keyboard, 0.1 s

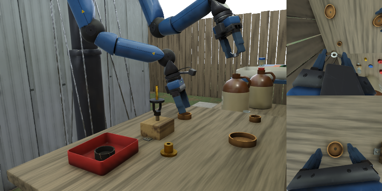R 166 256 957, 31 94 -12, -37 0 -93, 82. L 343 29 887, 25 93 -28, -40 36 84, 51. Base. Camera 303, -1 20 98, 100 4 0

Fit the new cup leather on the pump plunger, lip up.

R> f8 s1 L> x10
